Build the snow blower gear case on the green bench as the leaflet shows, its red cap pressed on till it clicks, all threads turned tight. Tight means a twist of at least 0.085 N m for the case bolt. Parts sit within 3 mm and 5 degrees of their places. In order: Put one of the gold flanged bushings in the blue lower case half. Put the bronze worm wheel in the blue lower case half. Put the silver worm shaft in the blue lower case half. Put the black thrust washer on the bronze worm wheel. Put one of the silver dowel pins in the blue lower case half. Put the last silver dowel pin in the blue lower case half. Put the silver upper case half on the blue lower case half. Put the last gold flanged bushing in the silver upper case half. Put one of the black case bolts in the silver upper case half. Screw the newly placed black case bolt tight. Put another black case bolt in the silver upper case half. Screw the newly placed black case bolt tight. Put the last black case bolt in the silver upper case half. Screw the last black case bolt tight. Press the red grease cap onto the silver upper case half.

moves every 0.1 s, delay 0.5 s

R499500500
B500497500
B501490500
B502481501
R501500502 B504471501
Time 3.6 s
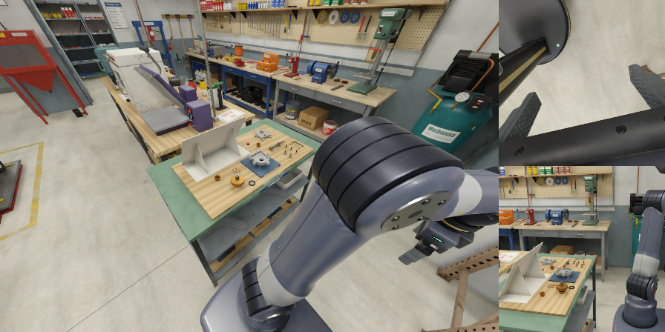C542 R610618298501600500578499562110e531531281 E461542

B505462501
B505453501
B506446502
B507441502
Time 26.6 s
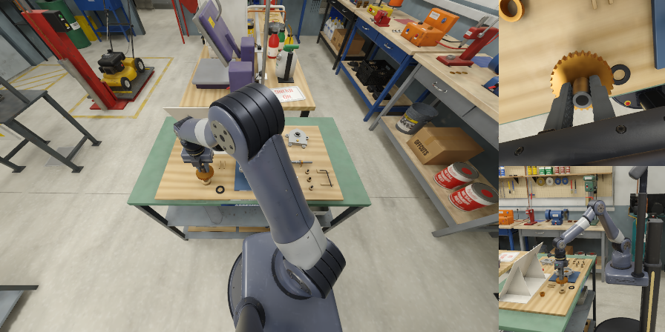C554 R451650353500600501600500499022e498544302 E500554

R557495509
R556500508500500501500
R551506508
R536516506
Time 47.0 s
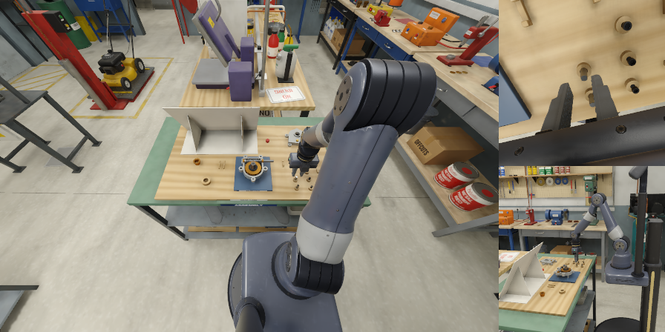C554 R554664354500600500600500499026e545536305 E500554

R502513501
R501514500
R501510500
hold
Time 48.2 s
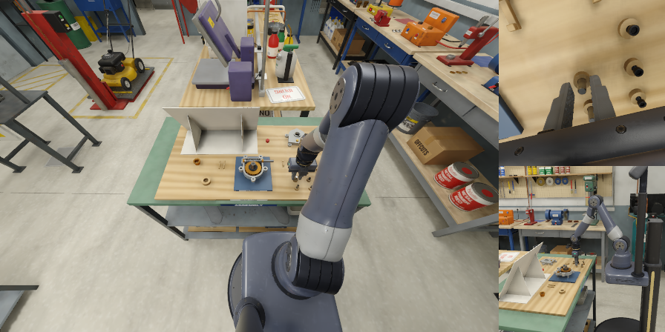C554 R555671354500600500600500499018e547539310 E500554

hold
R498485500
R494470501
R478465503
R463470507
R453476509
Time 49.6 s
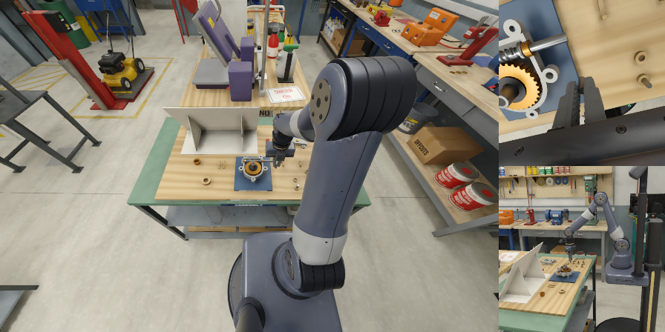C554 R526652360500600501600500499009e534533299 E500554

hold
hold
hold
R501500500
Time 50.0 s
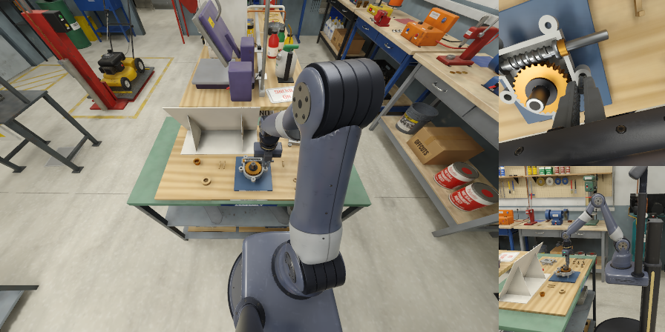C554 R517656362500600500600500499009e529535303 E500554

R501501500
R501504500
R501506500
R501505500
R500504499
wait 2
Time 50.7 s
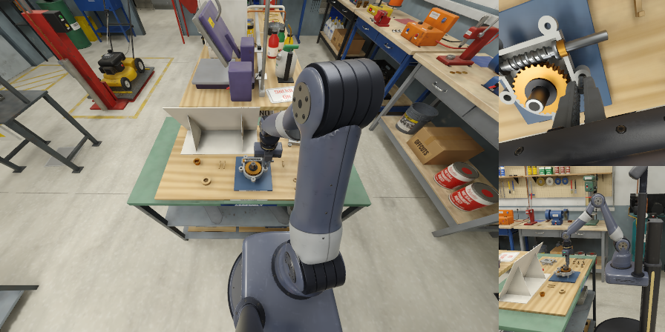C554 R517656362500600500600500498009e529536304 E500554

hold
R500502499
R501501499500500501510
R501500499500500501508
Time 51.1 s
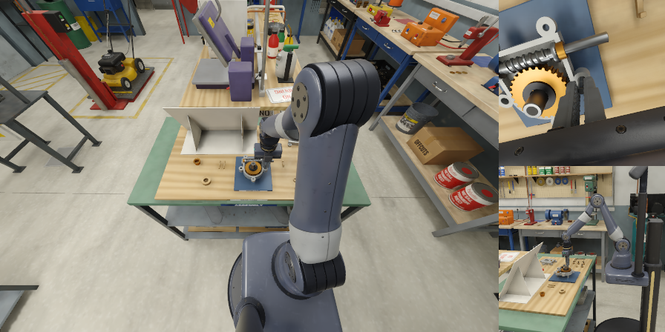C554 R517658363500600501600500498009e529536305 E500554

R500500499500500500500
hold
R500498500
R501491500
R501485499
R501489498
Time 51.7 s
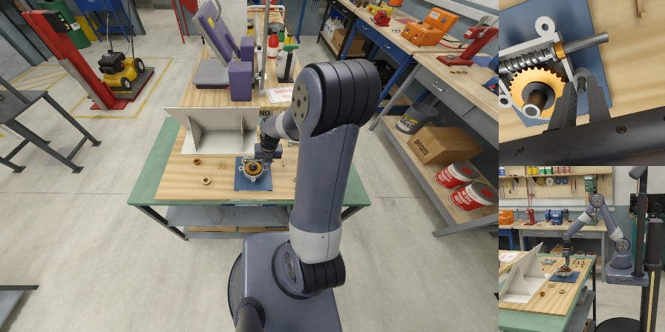C554 R518658362499600501600501498018e529536305 E500554

hold
hold
R501500500499500500484
hold
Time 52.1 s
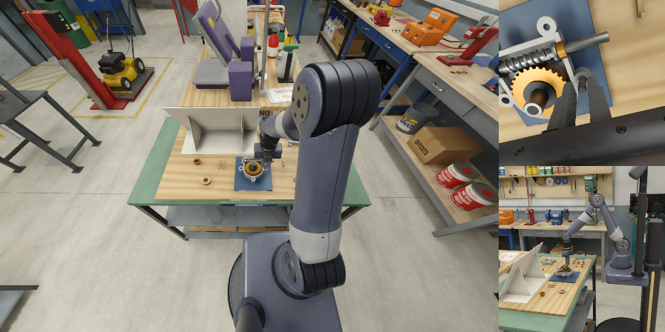C554 R517657362500600501600500499017e529536304 E500554

hold
R500499499
R500500499
R500503499
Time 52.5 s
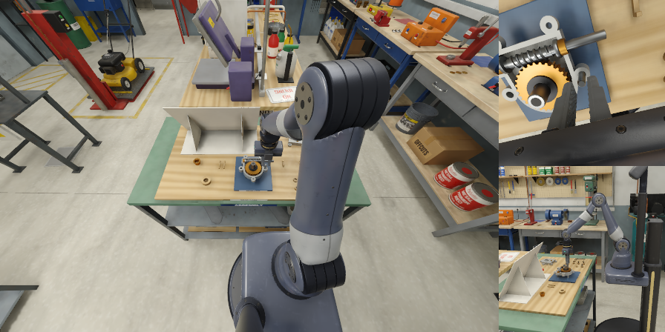C554 R518654362500600501600500498017e529535302 E500554

R501507500
R501508500
R501511499
R500514499
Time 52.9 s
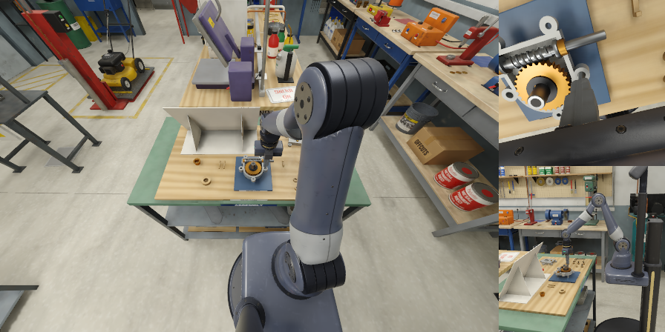C554 R518654362500600500600500498000e529535303 E500554

R500515499
R501517499
R501519499500500500500
hold
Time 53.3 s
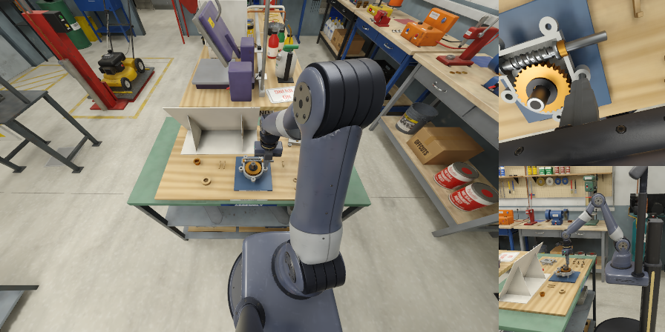C554 R517655363500600500600500498000e529535304 E500554

R500516500
hold
hold
R500503499
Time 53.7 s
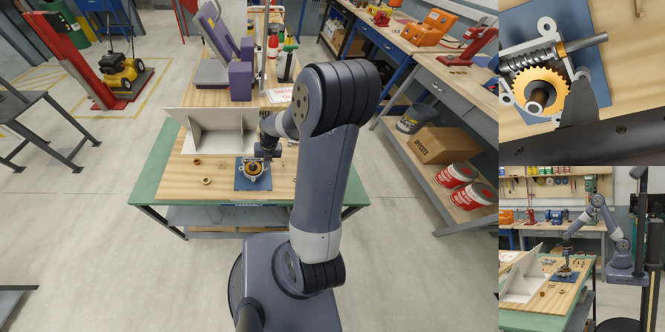C554 R517657363500600500600500498000e529536306 E500554

R503492498
R515483492
R528482484500500500526
R537492479
R541502478
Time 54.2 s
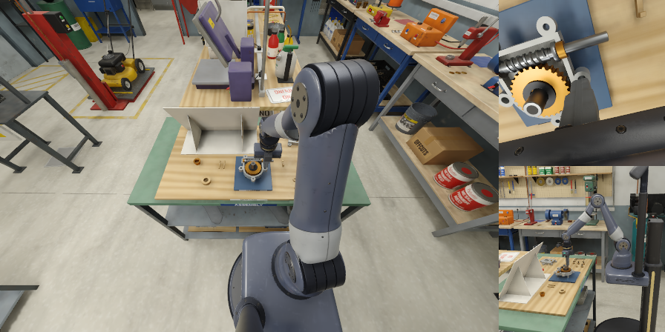C554 R517657363500600501600500498000e529536306 E500554

R541508478
R541512478
R540515478
R537518480
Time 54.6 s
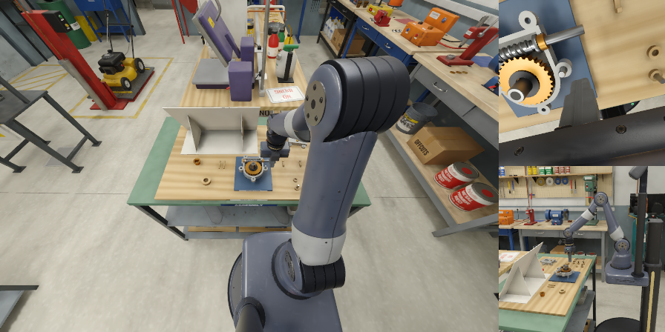C554 R526651358500600500600500499003e532533299 E500554

R527521485
R516520491
R508512496
hold
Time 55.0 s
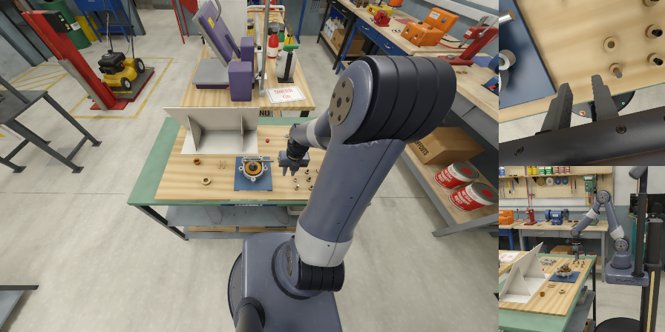C554 R541655349500600500600500499026e539531295 E500554

R500500499
hold
hold
hold
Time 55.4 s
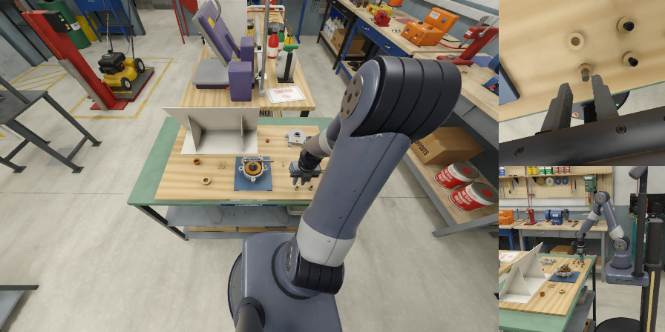C554 R554664343500600500600500499026e545533298 E500554

R500501500
hold
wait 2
R502506500
R503512500
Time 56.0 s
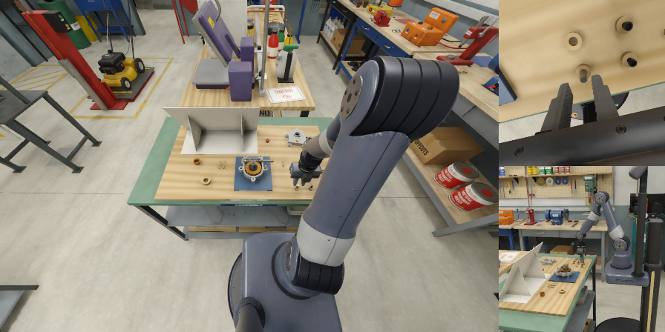C554 R554664342500600500600500499026e545533299 E500554

R502514500
R500512499
R500507499
hold
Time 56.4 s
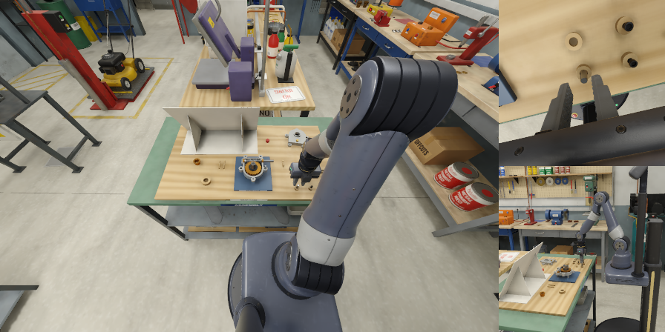C554 R554665343500600500600500499026e545533299 E500554

hold
R500499500500500500474
hold
hold
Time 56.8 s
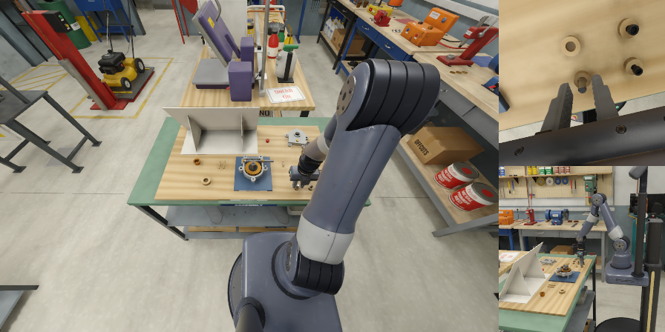C554 R554670343500600500600500499026e546536304 E500554

hold
hold
hold
hold
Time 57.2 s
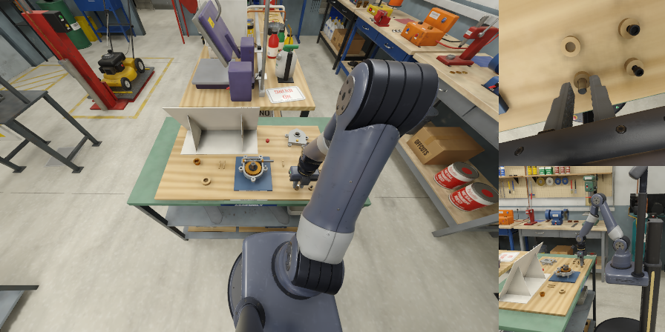C554 R555671343500600500600500499017e546536305 E500554

hold
R499484499
R494469498
R478467493
R461473489
R451481488
R447487489
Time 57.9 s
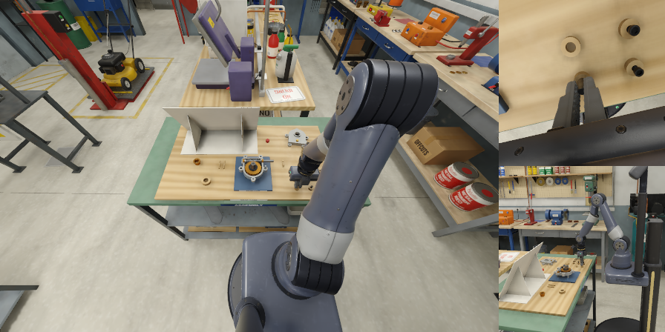C554 R554671343500600500600500499009e546536305 E500554

R446491493500500501500
R446491500
R446491510
R449491521
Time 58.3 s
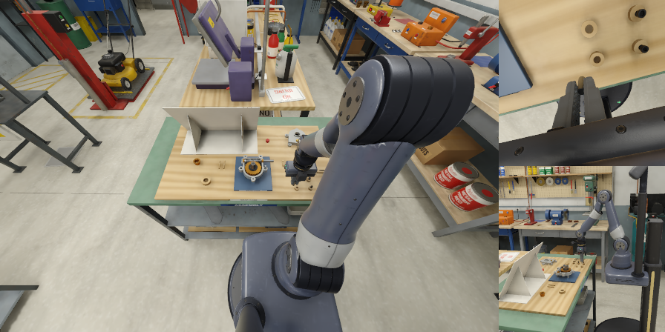C554 R545658340501600500600499498009e540530291 E500554

R454492530
R458493537
R460497541
R463503539
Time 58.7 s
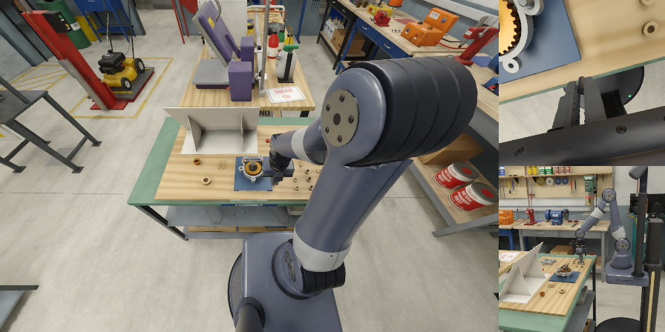C554 R522653338501600500600499498009e532528285 E500554

R474513528
R487520515
R495514506
R499505501
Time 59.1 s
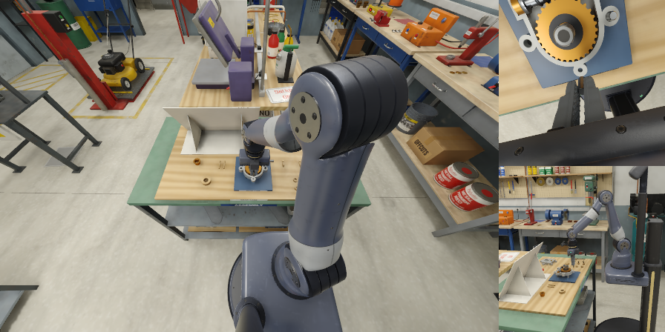C554 R501649350500600500600500498009e524531293 E500554

hold
hold
hold
hold
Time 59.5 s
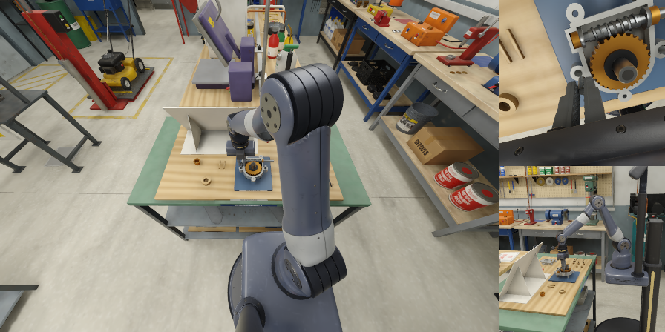C554 R490653361500600499600500498009e517538305 E500554

R502499500
hold
R501499499
hold
R501499499
hold
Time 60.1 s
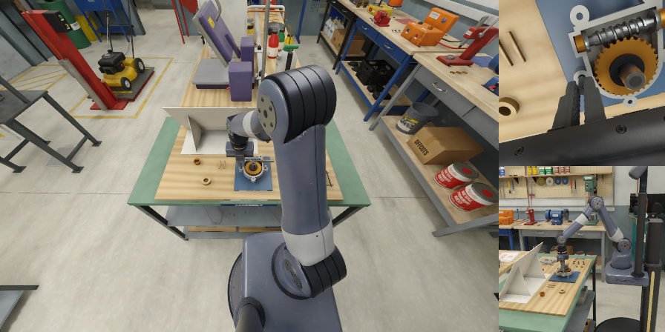C554 R489656363500600500600500498009e516539306 E500554

R501500499
R500501498
R500504498
R500505499
R501505500
R501504500
R501504499
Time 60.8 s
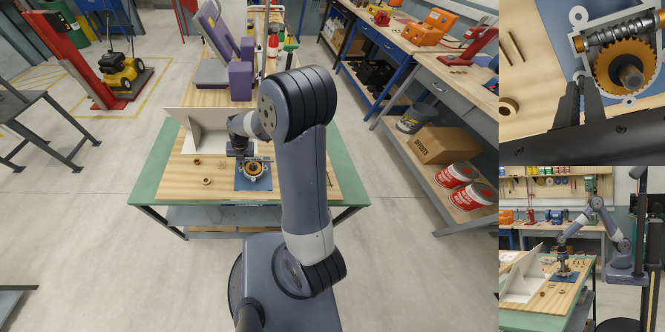C554 R489656362500600500600500498009e516539306 E500554

hold
hold
R501501499
R501500499500500500510
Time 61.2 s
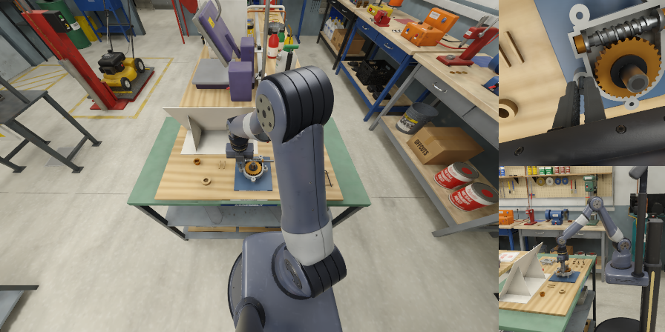C554 R489657362500600500600500498009e516540307 E500554

R501500499500500500508
hold
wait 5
R501497500
R501491499
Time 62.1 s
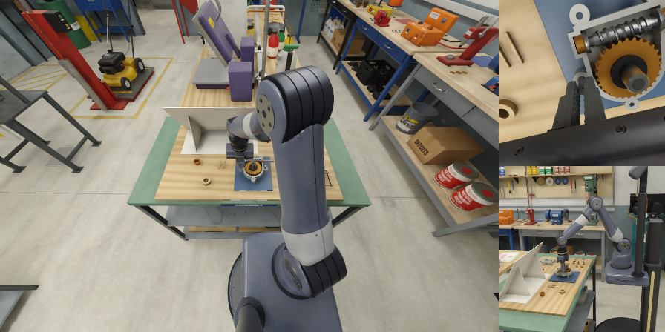C554 R489658362500600500600500498009e516540307 E500554

R501485499
R501488499
hold
hold
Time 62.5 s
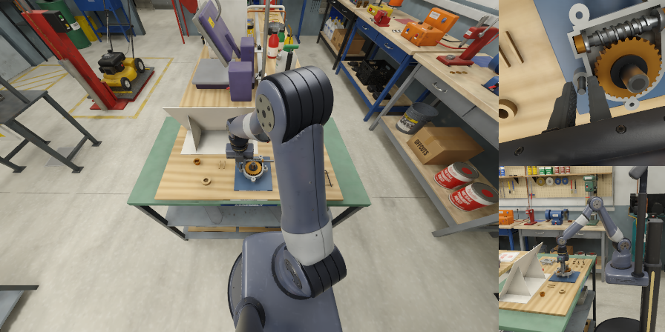C554 R489658362500600500600500498017e516540307 E500554

R501500499500500500484
hold
hold
hold
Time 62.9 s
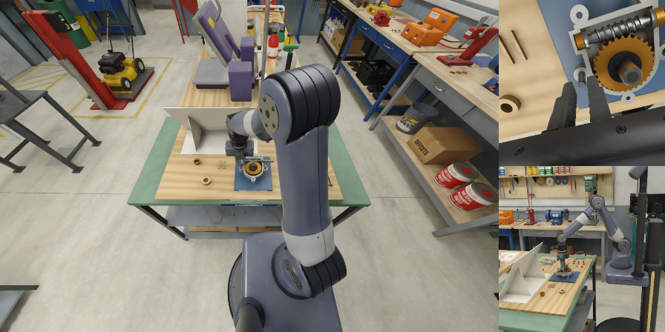C554 R489653362500600500600500498017e517538305 E500554

hold
R501503500
R501507500
R501508500
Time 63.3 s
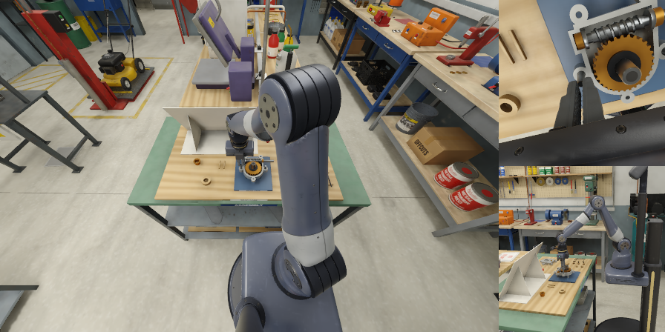C554 R489653362500600500600500498006e517538304 E500554

R500510499
R500513499
R501515499
R501517499
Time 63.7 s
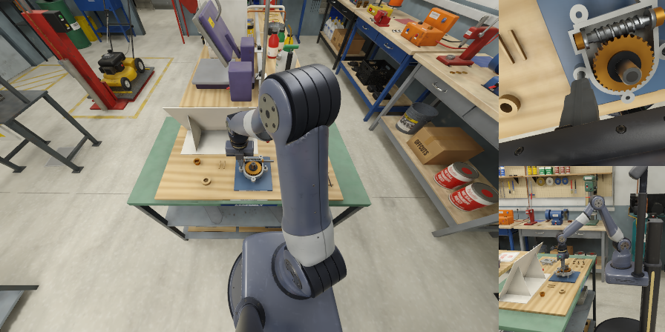C554 R489654362500600500600500498000e517538305 E500554

R501518499
R501516499
hold
hold
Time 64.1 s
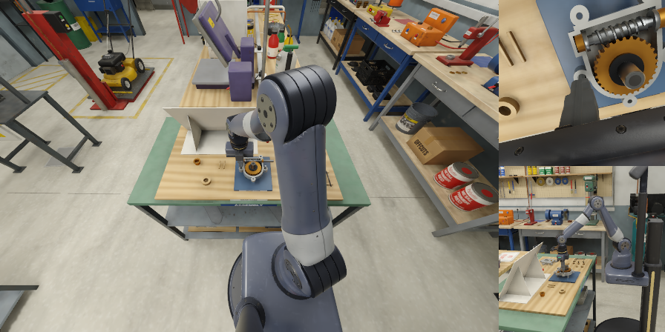C554 R489656363500600501600500498000e516539306 E500554

R501500499
R503485501499499499500
R514472510500493500500
R527467520501487501540
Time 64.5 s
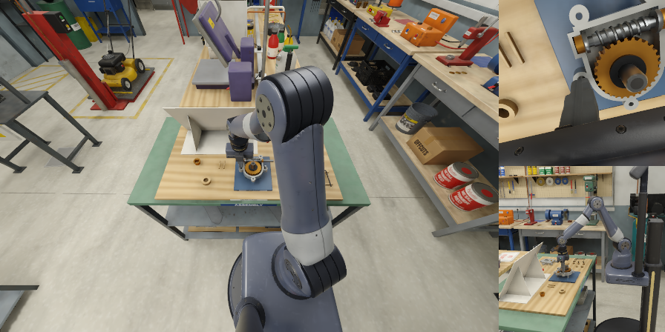C554 R489657363499600501600501498000e515540308 E500554

R536477527500483500540
R541488532500480500540
R543496534500478500540
R543499534500478500538
R543500534500478500500
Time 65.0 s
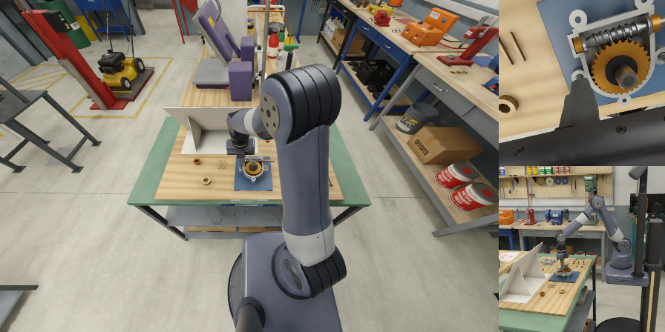C554 R492651364500600500600500503000e518538304 E500554

R543500534500478500500
R543499534501478500500
R543499534501478500500
R542499533501478500500
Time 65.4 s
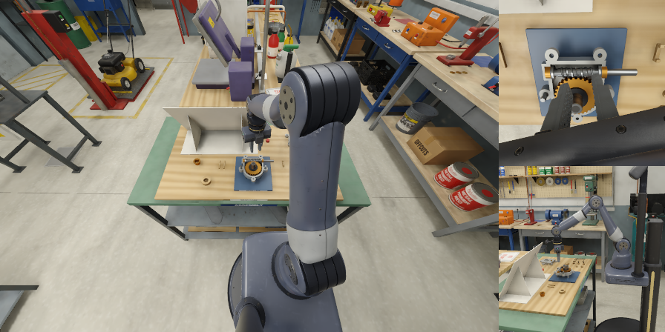C554 R508645378500600500595500531031e526539309 E500554

R542500533500479500500
R543499534500479499500
R543500534501478499500
R542503533501478500500
